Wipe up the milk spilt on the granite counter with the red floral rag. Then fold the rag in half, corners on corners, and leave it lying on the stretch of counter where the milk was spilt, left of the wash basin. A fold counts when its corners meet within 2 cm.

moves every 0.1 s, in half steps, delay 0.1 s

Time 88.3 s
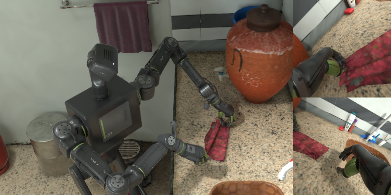C539 R525858574515596523597489481030t515525624i524570625m507570625r490540566l479539559e441820512 L568881655500600494404502528002t517461624i524444625m506445624r490459565l478461558e500790709

hold
L498502504t498504501i500497501m500496502
L498500504t498510501i500491501m500490502
L498498502t498517501i500484500m500483501r500500501l500500501
L498496502t499518501i500484500m500482501
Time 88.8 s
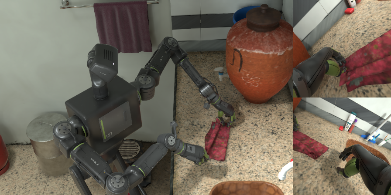C539 R525858575515596523597489481030t515525624i524570625m507570625r490540566l479539559e441820512 L569881656500600495404501528010t516465624i524440626m506441624r490459565l478461559e499790709

L498492500t499516500i500486500m500484501
L498486498t500512500i500490500m500489501
L496478498t500504500i500496500m500493501
L496470500t500499500i500501500m500501500
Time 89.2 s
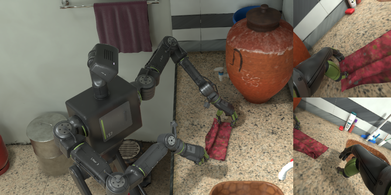C539 R526858575515596523597489481030t515525624i524570625m507570625r490540566l479539559e440820512 L569879656500600495404501528046t515483624i524423625m506422625r490459566l478461559e499789709

L494466504500498494500i500503500
L491466509501494488500m500504500
L489468517499490478500t500499500
L487470523498486470500
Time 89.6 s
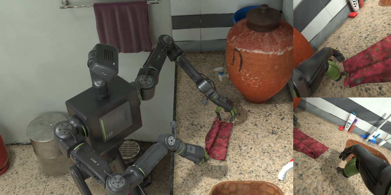C539 R526858574515596523597489481030t515525624i524570625m507570625r490540566l479539559e440820512 L568872657506600495403507525041t515481624i524425625m506425625r490459566l478461559e494788711

L482470527498484466500
L482472525498484468500
L489482513497490480500
hold
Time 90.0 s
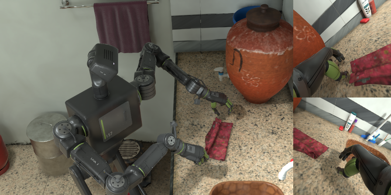C539 R525858575515596523597489481030t515525624i524570625m507570625r490540566l479539559e440820512 L566867663529595496406530514041t515481624i524425625m506425626r490459566l478461559e475801715

hold
hold
L494512506
L487524511e494504500
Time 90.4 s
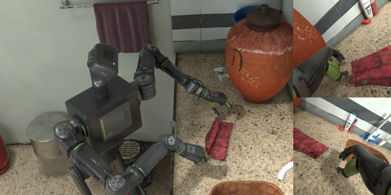C539 R526858574515596523597489481030t515525624i524570625m507570625r490540566l479539559e440820512 L566867663530595495406531514041t515481624i524425625m506425626r490459566l478461559e473803715

L483528513500500498500e494500500
L485528511e496502500
L492524507e500504500
L496520504e508504499
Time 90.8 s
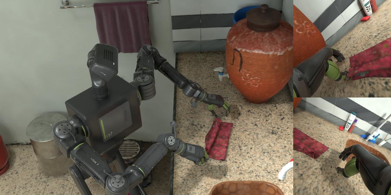C539 R525858575515596523597489481030t515525624i524570625m507570625r490540566l479539559e440820512 L563874666531595496406531514041t515481624i524425625m506425626r490459566l478461559e471804715

L498518500e512502499
L498516498
L498516498
L498514500
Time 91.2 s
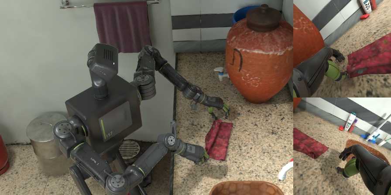C539 R525858575515596523597489481030t515525624i524570625m507570625r490540566l479539559e440820512 L563878666531595495406531514041t515481624i524425625m506425626r490459566l478461559e472805715

L498508500
hold
hold
hold
L494502498
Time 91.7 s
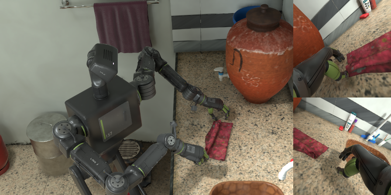C539 R525858575515596523597489481030t515525624i524570625m507570625r490540566l479539559e440820512 L563879666531595495406531514039t515480624i524425625m506425626r490459566l478461559e472806715

L488502495t500502501e500498500
L486500493t501503501e502494500
L489498491t501505501e502496500
L491500491t501506501e504496500
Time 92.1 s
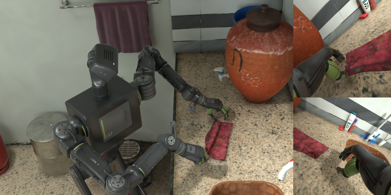C539 R525858575515596523597489481030t515525624i524570625m507570625r490540566l479539559e441820512 L561879665531595496406531514038t515478624i524425625m506425626r490459566l478461559e472805715

L492498494e508490501
L494494496t501506500e508488501
L496488498e508482501
L496480498
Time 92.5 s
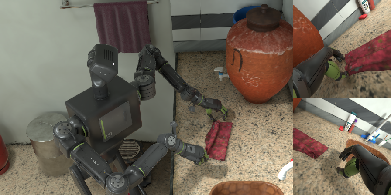C539 R525858575515596523597489481030t515525624i524570625m507570625r490540566l479539559e441820512 L560879664531595496406531514042t515482625i524425625m506425626r490459566l478461559e473803715

L498474498t500499500
L498470496t500497500
L498466494
L503462490
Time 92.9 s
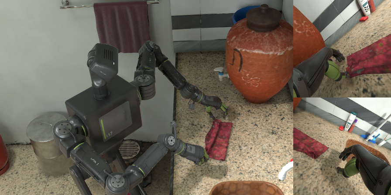C539 R525858575515596523597489481030t515525624i524570625m507570625r490540566l479539559e440820512 L560873664531595495406531514042t515482625i524425625m506425626r490459566l478461559e474798715

L503460484
L501472488
hold
hold
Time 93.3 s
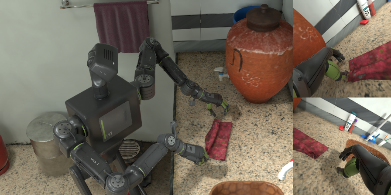C539 R525858574515596523597489481030t515525624i524570625m507570625r490540566l479539559e440820512 L561867662531595496406531514041t515482625i524425625m506425626r490459566l478461559e475792715

hold
L494512502
L490524505
L490528505
L490528505e500516498
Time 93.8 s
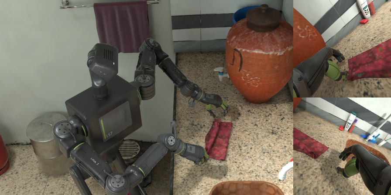C539 R525858575515596523597489481030t515525624i524570625m507570625r490540566l479539559e440820512 L560870662531595496406531514041t515482625i524425625m506425626r490459566l478461559e474795715

L492524503e506510498
L494520502e506510498
L496516498e508510499
L498516498
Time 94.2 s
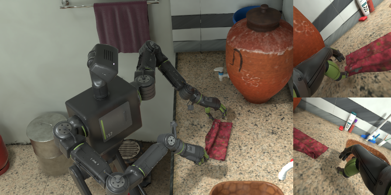C539 R525858575515596523597489480030t515525624i524570625m507570625r490540566l479539559e440820512 L558876663531595496406531514041t515482625i524425625m506425626r490459566l478461559e474798715

L500516500
L500512500
L498504500
L498502502
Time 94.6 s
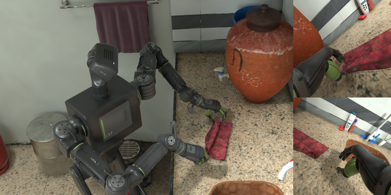C539 R525858575515596523597489481030t515525624i524570625m507570625r490540566l479539559e440820512 L559879663531595495406531514041t515481624i524425625m506425626r490459566l478461559e475800715

L502502506
L503502512
L503502514t499501500
L501502514t498502500
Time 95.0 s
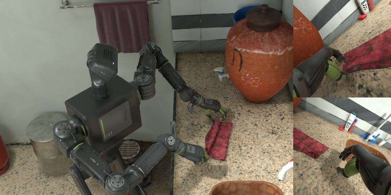C539 R525858574515596523597489481030t515525624i524570625m507570625r490540566l479539559e440820512 L559879664530595495406531514040t517480624i524425625m506425626r490459566l478461559e475800715

L501500512t497502500
L499498510t497503500
L498494506
L498488504t497504501
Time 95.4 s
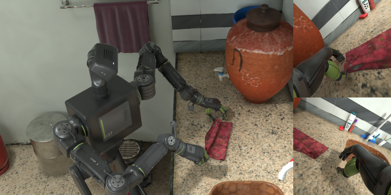C539 R525858575515596523597489481030t515525624i524570625m507570625r490540566l479539559e440820512 L559879666530595495406531514039t516479624i524425625m506425626r490459566l478461559e474799715

L496480500
L496472498t501500500
L498466496t502498500
L500462494
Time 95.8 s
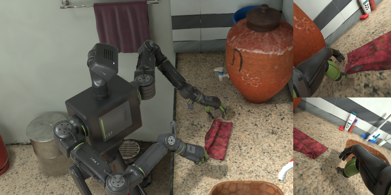C539 R525858575515596523597489481030t515525624i524570625m507570625r490540566l479539559e440820512 L559876667531595496406531514043t513483625i524425625m506425626r490459566l478461559e473796715

L503456490
L505452488
L503468490
L500486496
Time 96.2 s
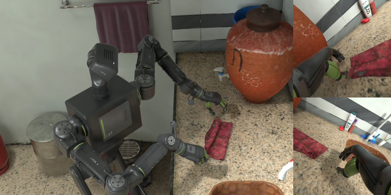C539 R525858575515596523597489481030t515525624i524570625m507570625r490540566l479539559e440820512 L560867665531595496406531514041t515481625i524425625m506425626r490459566l478461559e474788715

hold
hold
L495486482502510500500
L492474465504522498500
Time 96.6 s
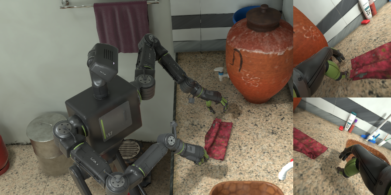C539 R525858575515596523597489481030t515525624i524570625m507570625r490540566l479539559e440820512 L560865665531595495406531514041t515481625i524425625m506425626r490459566l478461559e474787715

L491470457506526498500
L491468457506526498500
L491468457506528498500
L490472461504526498500
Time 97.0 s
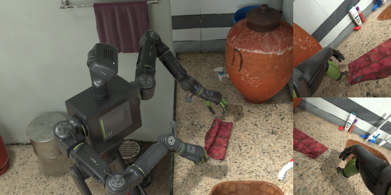C539 R525858575515596523597489481030t515525624i524570625m507570625r490540566l479539559e440820512 L559860657530595494410531531041t515481625i524425625m506425626r490459566l478461559e477781713

L494482476502516500500
hold
hold
hold
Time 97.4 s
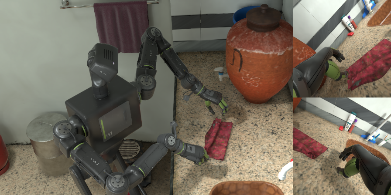C539 R525858574515596523597489481030t515525624i524570625m507570625r490540566l479539559e440820512 L558856651530595492415530543041t515481625i524425625m506425626r490459566l478461559e479776712

hold
hold
hold
hold
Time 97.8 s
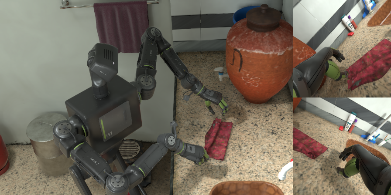C539 R525858575515596523597489481030t515525624i524570625m507570625r490540566l479539559e440820512 L558856651530595492415530543041t515481625i524425625m506425626r490459566l478461559e479776712

hold
hold
hold
hold
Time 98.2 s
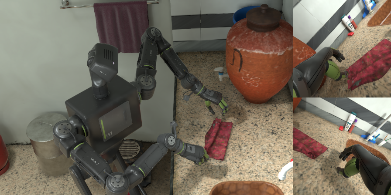C539 R525858575515596523597489481030t515525624i524570625m507570625r490540566l479539559e440820512 L558856651530595492415530543041t515481625i524425625m506425626r490459566l478461559e479776712

done
